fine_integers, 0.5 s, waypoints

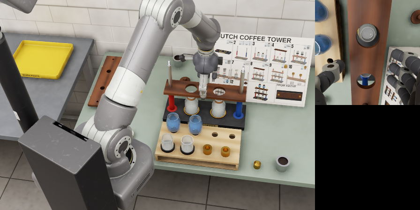R 640 -1 195, 3 1 -100, 93 37 3, 91, tips 0 -59 176, 30 56 178, 0 56 178, -30 56 178. Base. Camera -469 -606 1451, 53 42 -74, 55 -83 -7
63984,-116,19470,17555,25872,388,9129,0,-5905,17573,3034,5555,17820,0,5554,17821,-3034,5553,17823,0,0,0

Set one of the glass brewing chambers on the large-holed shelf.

61432,-614,22070,20456,23619,242,9649,0,-6150,17566,3034,5843,17809,0,5842,17810,-3034,5841,17812,-24,0,0
